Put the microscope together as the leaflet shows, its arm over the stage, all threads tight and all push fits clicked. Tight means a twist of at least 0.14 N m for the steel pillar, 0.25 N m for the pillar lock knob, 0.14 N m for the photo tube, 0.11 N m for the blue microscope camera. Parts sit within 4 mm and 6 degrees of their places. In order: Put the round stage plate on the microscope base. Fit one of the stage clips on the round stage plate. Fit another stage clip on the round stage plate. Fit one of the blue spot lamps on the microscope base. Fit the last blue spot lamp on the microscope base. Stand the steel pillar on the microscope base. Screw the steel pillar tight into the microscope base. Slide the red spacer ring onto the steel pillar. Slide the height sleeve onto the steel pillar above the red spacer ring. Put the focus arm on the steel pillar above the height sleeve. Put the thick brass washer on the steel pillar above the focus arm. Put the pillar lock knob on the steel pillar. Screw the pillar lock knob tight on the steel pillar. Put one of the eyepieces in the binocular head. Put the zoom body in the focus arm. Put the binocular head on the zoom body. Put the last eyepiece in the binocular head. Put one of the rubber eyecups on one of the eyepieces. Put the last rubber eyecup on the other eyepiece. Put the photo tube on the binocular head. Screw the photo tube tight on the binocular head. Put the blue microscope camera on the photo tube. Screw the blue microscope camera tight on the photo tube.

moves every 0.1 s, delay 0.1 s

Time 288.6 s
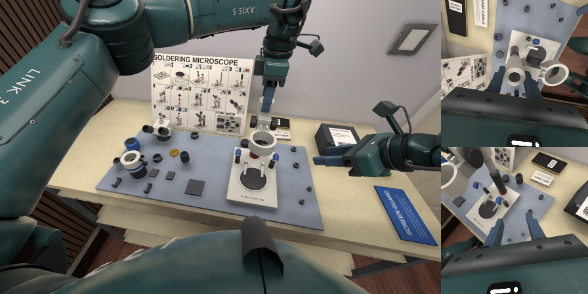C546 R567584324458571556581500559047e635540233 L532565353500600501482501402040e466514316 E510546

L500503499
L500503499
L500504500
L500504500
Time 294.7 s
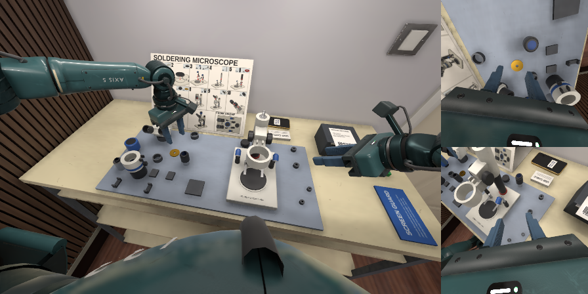C546 R567584324458571557581500559047e635540233 L461603360501600500439500420048e406530313 E510546

L491530500500504500500
L494526499
L497523499500501500500
L499518500
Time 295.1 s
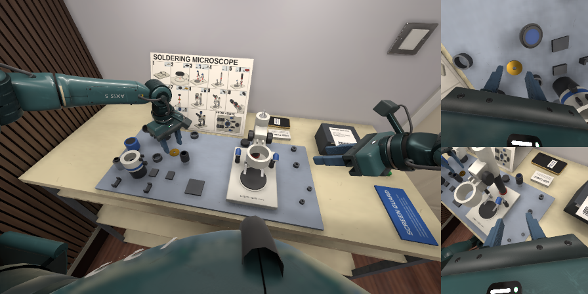C546 R567584324458571557581500559047e635540233 L457615360501600500436500423048e404534312 E510546

L500513501
L500506501
L500502501
hold
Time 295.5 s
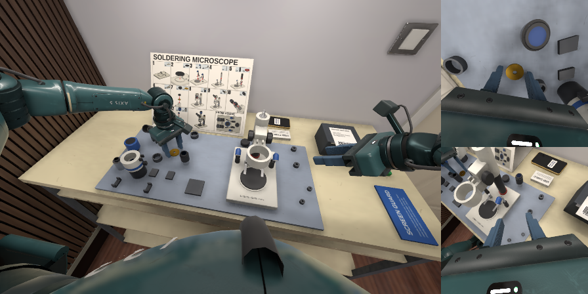C546 R567584324458571556581500559047e635540233 L457619360501600500435500424048e405537313 E510546

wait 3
L499500499
L499501499
L499502500
L500502500
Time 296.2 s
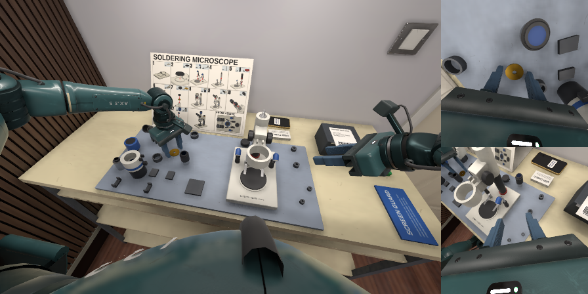C546 R567584324458571556581500559047e635540233 L457620360501600500435500424048e405537313 E510546

hold
L500501500
hold
L500501499
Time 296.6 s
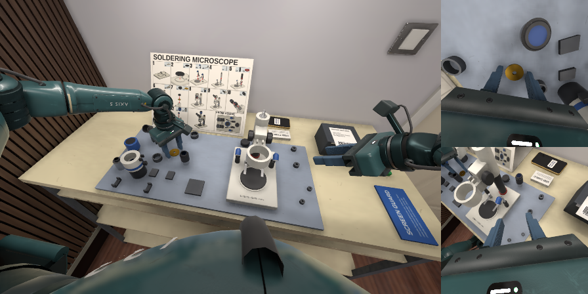C546 R567584324458571556581500559047e635540233 L457620360501600500435500424048e405537313 E510546

L500501499
hold
hold
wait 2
L500500500500500500460
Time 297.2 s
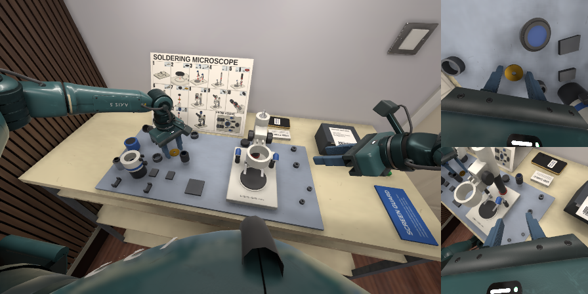C546 R567584324458571556581500559047e635540233 L457621360501600500435500424048e405537313 E510546

L500500500500500500460
L500500500500500500460
L500500500500500500464
hold
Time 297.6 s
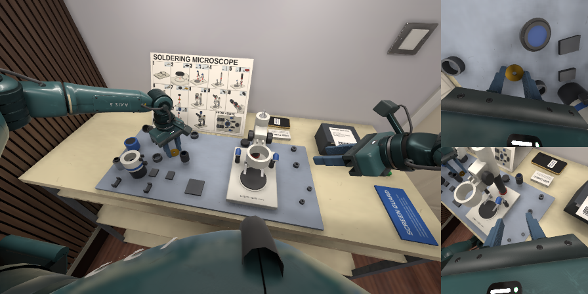C546 R567584324458571556581500559047e635540233 L457621360501600500435500424036e405537313 E510546

hold
L499495500
L499489499500501500500
L500483499
L501478500500501501500
L502472500500502500500
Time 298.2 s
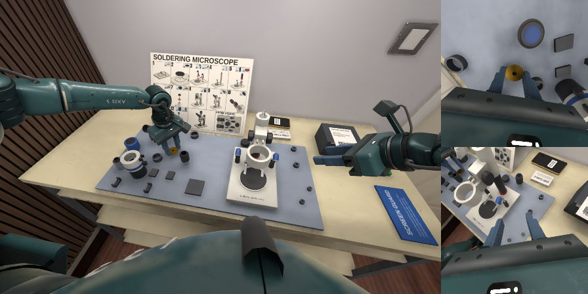C546 R567584324458571556581500559047e635540233 L456617359501600500435500424036e404536312 E510546

L503468499500503500500
L506467499500504500500
L511469499500506500500
L517473498500509500500
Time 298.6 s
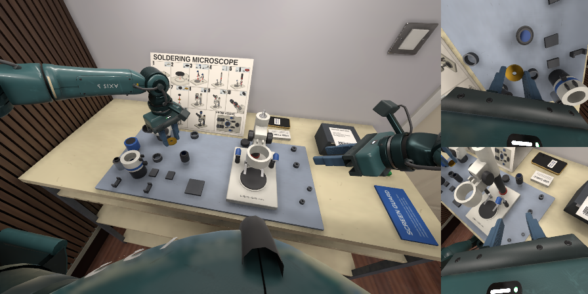C546 R567584324458571557581500559047e635540233 L458603359501600500432501427036e403530311 E510546

L522476498500512500500
L526477498500514500500e516487507
L527479497500515500500e518487508
L527478497500515500500
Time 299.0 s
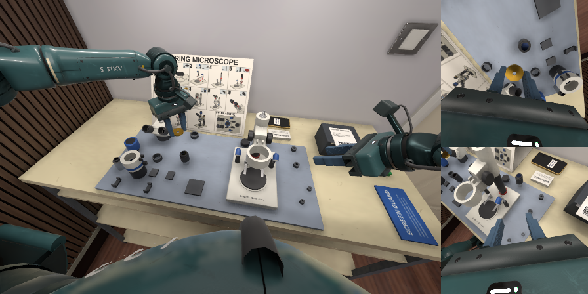C546 R567584324458571557581500559047e635540233 L467592358501600500420501440036e408525313 E510546

L527478498500515500500
L527477499500515500500
L527476499500515500500
L527476499500515500500
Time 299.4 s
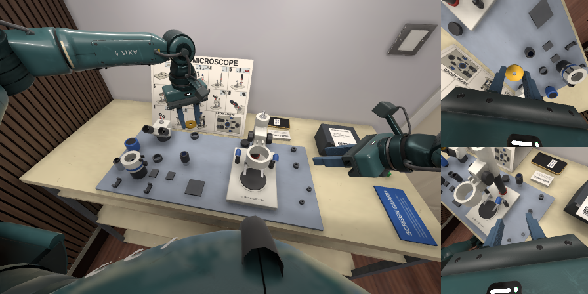C546 R567584324458571556581500559047e635540233 L479583358501600500409501459036e416522316 E510546

L528476499500515500500
L528479499500515500500
L528482499500515500500
L528486498500515500500
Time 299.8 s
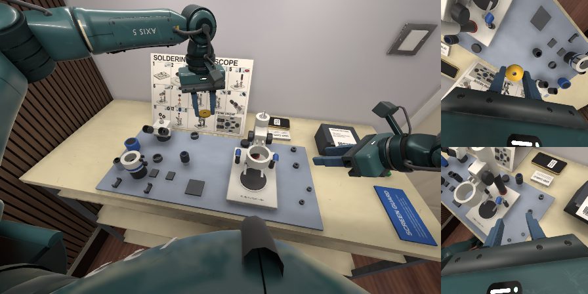C546 R567584324458571556581500559047e635540233 L491573357500600500402500481036e426518318 E510546

L529488498500514500500
L529492498500515500500
L530495498500515500500
L531496497501515500500
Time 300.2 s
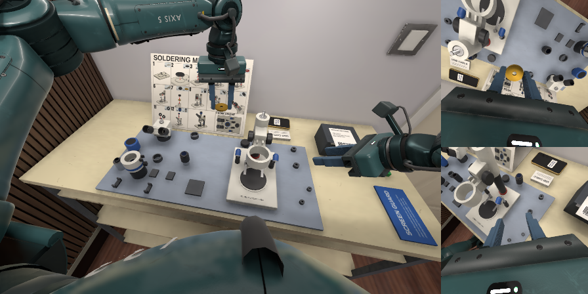C546 R567584324458571557581500559047e635540233 L503568356500600500400500504036e437516320 E510546

L532496496501515499500
L532496495500515499500
L531496495500515500500
L529496496500514500500
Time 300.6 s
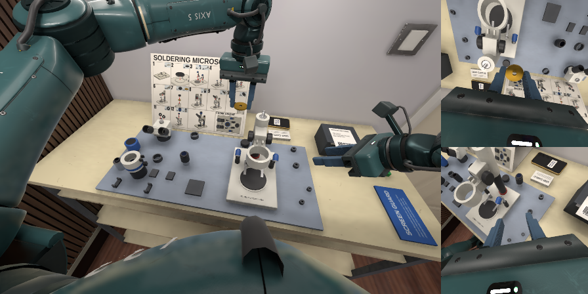C546 R567584324458571557581500559047e635540233 L517566354500600500404501526036e450516320 E510546

L527497497500513500500
L523501499500511500500
L518505499501508500500
L512507499501506499500
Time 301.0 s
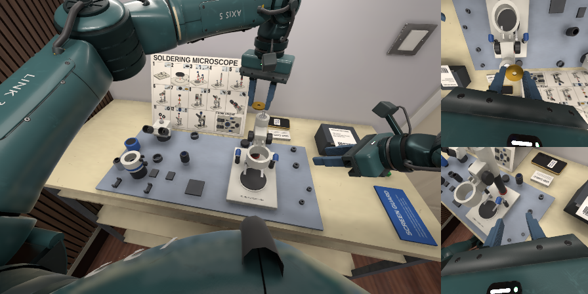C546 R567584324458571557581500559047e635540233 L529565353500600499411500545036e462517319 E510546

L508507499500505499500
L504505499
hold
hold
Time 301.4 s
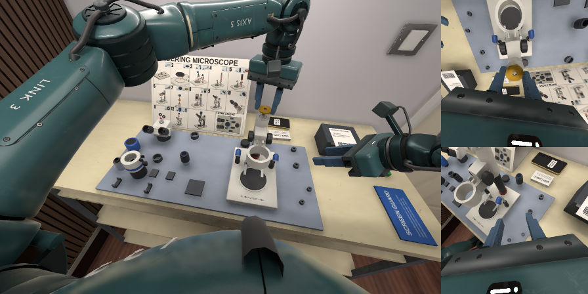C546 R567584324458571556581500559047e635540233 L533568353501600500414501551036e465519319 E510546

hold
L499500501
L498500502
hold
hold
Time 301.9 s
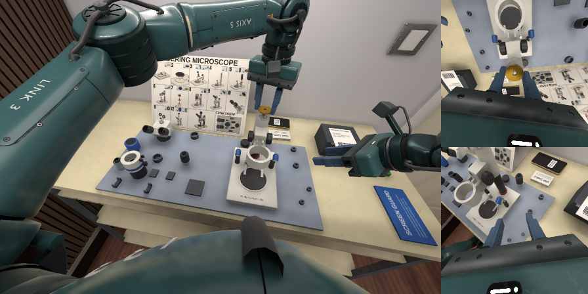C546 R567584324458571556581500559047e635540233 L532568353501600500414501551036e465519319 E510546

hold
L500501500
hold
L500502500
L500502500
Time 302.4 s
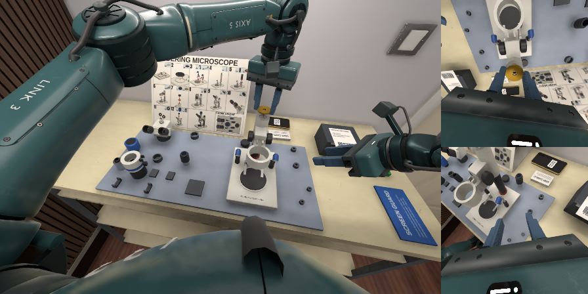C546 R567584324458571556581500559047e635540233 L532569353501600500414501551036e465519319 E510546

L500502500
L500502500
L500502500
L500502500
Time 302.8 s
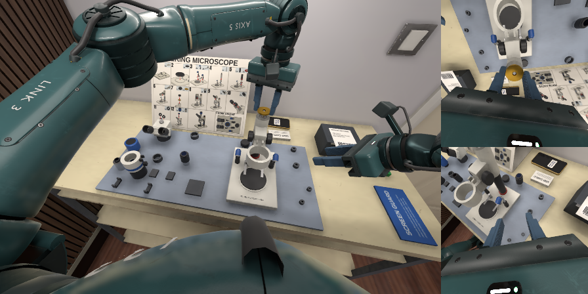C546 R567584324458571556581500559047e635540233 L532569353501600500414501551036e465520319 E510546

L500502500
L500502500
L500502500
hold
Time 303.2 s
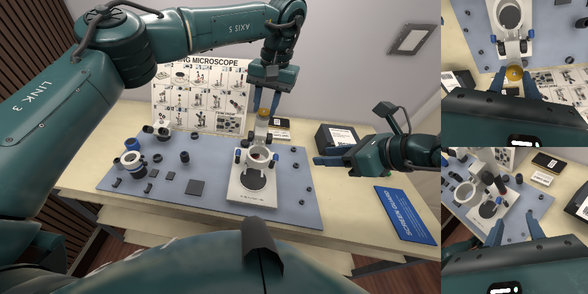C546 R567584324458571556581500559047e635540233 L532570353501600500414501551036e465520319 E510546

L500501500
L500502500
L500502500
L500502500
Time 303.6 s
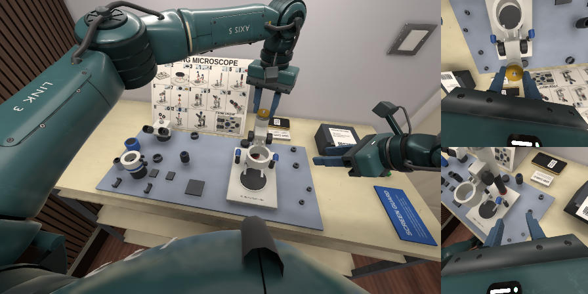C546 R567584324458571556581500559047e635540233 L532571353501600500414501551036e465520319 E510546

L500502500
L499502500
hold
L500502500
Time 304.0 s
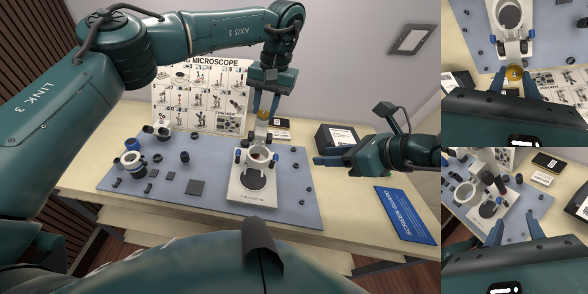C546 R567584324458571556581500559047e635540233 L532572353501600500414501551036e464521319 E510546

hold
L500502500
L500502500
L500502500
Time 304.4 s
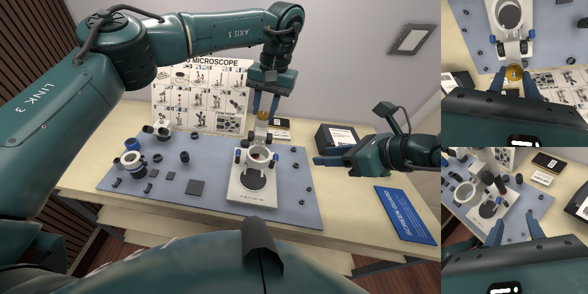C546 R567584324458571556581500559047e635540233 L532573353501600500414501551036e464521319 E510546

L500502500
hold
hold
hold
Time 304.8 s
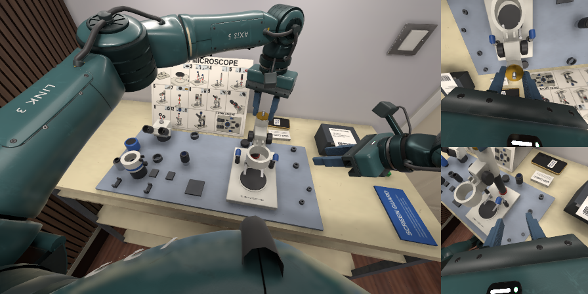C546 R567584324458571556581500559047e635540233 L532574353501600500414501551036e464522319 E510546

L500500500500500501515
L500500500500500501510
L500500500500500500500
hold
hold
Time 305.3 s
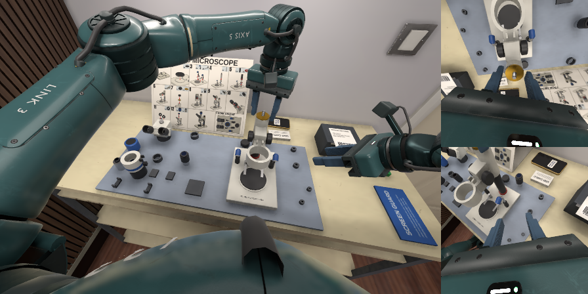C546 R567584324458571556581500559047e635540233 L532574353500600500414500551046e465521319 E510546

hold
L502499503500501500500
L505497507500502500500
L508494512500503500500
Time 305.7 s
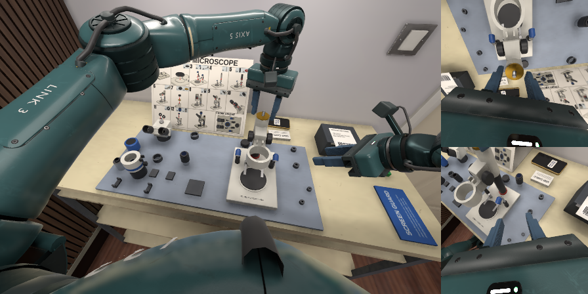C546 R567584324458571556581500559047e635540233 L532573354500600500414500552046e465522319 E510546

L509493516500504500500
L509493518500506500500
L507494518500508500500
L503497514500511500500
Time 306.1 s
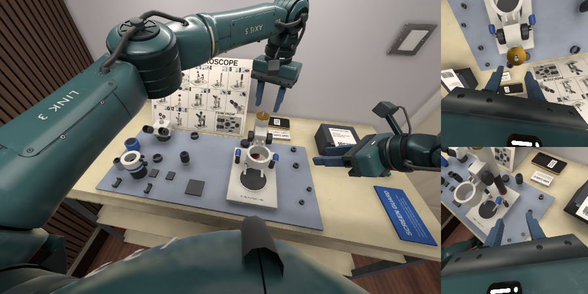C546 R567584324458571556581500559047e635540233 L536570361500600499419501558046e475523316 E510546

L498499508500513500500
L495500505501514500500
L495500504501514500500
L495500505500514500500
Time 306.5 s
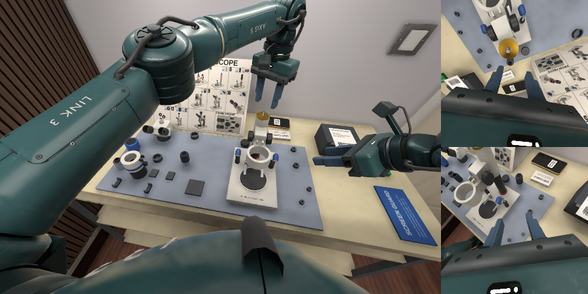C546 R566584324458571556581500559047e635540233 L535570364500600499432500573046e480524314 E510546

L495501505500514500500
L495502504500515500500
L495502504500514500500
L495501504500514500500
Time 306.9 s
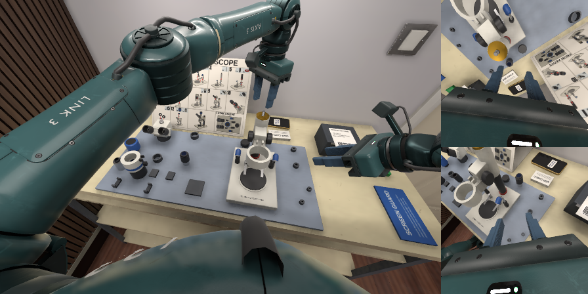C546 R566584324458571556581500559047e635540233 L533570366500600499449500586046e479524314 E510546

L495501504500514500500
L495501504500514500500
L494500505500514500500
L494500505500514500500
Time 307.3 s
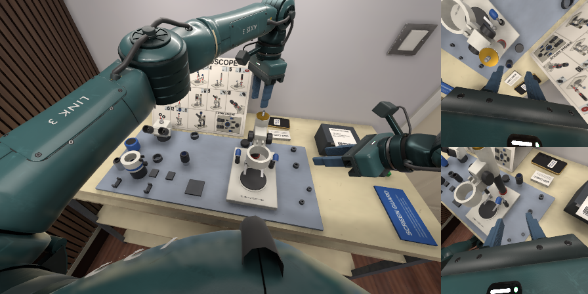C546 R567584324458571556581500559047e635540233 L531571368500600499468500595046e478525315 E510546

L494501504500515500500
L494502504500515500500
L495502504500514500500
L496503503500514500500
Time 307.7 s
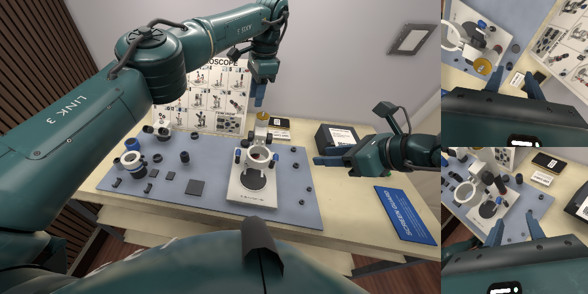C546 R567584324458571556581500559047e635540233 L528571370500600499490500600046e477525316 E510546

L497505502500514500500
L498507502500514500500
L498509502500514500500
L498510501500514500500
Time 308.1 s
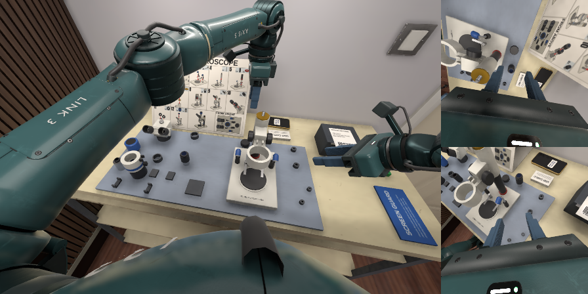C546 R567584324458571556581500559047e635540233 L527574371500600500512500599046e476526317 E510546

L499511501500514500500
L499512500500514500500
L499512499500514500500
L498511500500514500500
